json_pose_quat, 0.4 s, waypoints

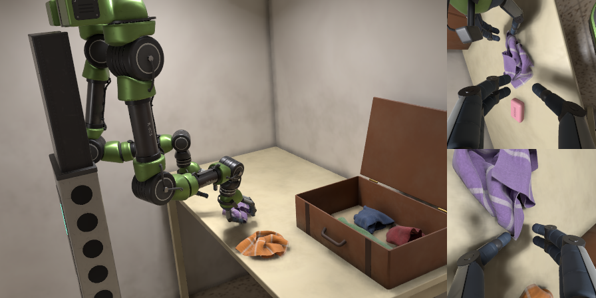R 455 -53 33, 54 12 -83, 83 -17 52, 35, tips 0 -26 145, 12 26 147, -12 26 147. L 379 97 107, 57 -30 -77, -68 37 -64, 35, tips 0 26 146, 12 -25 147, -12 -25 147. Base. Camera -218 -1438 815, 38 87 -31, 90 -43 -9
{"right": {"position": [0.455, -0.053, 0.033], "rotation": [0.139, 0.722, 0.627, 0.256], "gripper": 0.035, "thumb": [0.000, -0.026, 0.145], "index": [0.012, 0.026, 0.147], "middle": [-0.012, 0.026, 0.147]}, "left": {"position": [0.379, 0.097, 0.107], "rotation": [0.176, -0.483, 0.807, -0.290], "gripper": 0.035, "thumb": [0.000, 0.026, 0.146], "index": [0.012, -0.025, 0.147], "middle": [-0.012, -0.025, 0.147]}, "base": [0.000, 0.000, 0.000]}

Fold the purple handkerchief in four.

{"right": {"position": [0.453, -0.052, 0.033], "gripper": 0.022, "thumb": [0.000, -0.019, 0.145], "index": [0.012, 0.019, 0.147], "middle": [-0.012, 0.019, 0.147]}, "left": {"thumb": [0.000, 0.027, 0.146]}}
